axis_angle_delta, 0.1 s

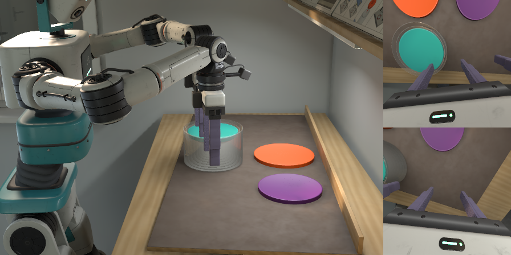R 471 -295 154, 0 0 -100, 4 -100 0, 87. L 465 -90 154, 0 0 -100, 4 -100 0, 87. Base. Camera 346 -1425 603, 6 95 -32, 100 -8 -2

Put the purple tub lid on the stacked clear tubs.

right position: 0.0 0.0 0.0; rotation: -0.58 0.81 0.01 0.1
left position: 0.0 0.0 0.0; rotation: -0.59 -0.79 0.17 0.1
base: 0.0 0.0 -6.5
